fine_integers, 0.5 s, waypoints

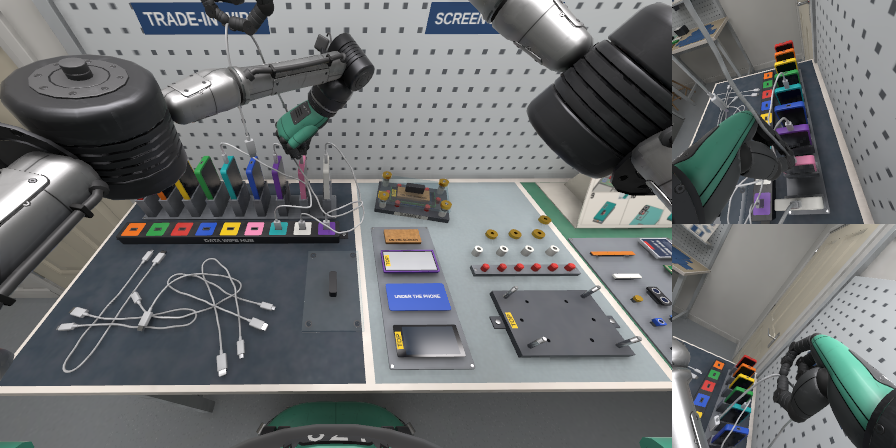R 556 153 416, 7 44 -89, 15 88 45, 0, tips 19 39 106, 21 51 108, 6 45 63, -10 43 56, -22 42 51. L 616 84 184, 33 2 -94, 29 -95 8, 0, tips 15 -38 125, 18 -48 125, 6 -45 63, -10 -43 56, -22 -42 51. Base. Head 0 43. Camera 115 0 489, 67 0 -74, 0 -100 0
55624,15292,41587,2495,30106,7109,0,1903,3878,10647,2144,5113,10758,624,4478,6319,-1031,4330,5623,-2229,4212,5085,61553,8386,18359,30278,4666,5261,0,1533,-3808,12500,1821,-4798,12469,636,-4535,6290,-984,-4273,5600,-2184,-4183,5105,0,0,0,-7,7559

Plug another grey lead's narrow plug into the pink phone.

55940,15359,41377,2288,30182,7098,0,1828,4536,10341,2049,4573,10464,622,4480,6379,-1067,4201,5763,-2194,4215,5074,61553,8386,18159,30288,4752,4970,0,1570,-4938,12202,1823,-3979,12162,636,-4435,6540,-984,-4223,5800,-2084,-4083,5255,-1,-80,-1,-1,7553
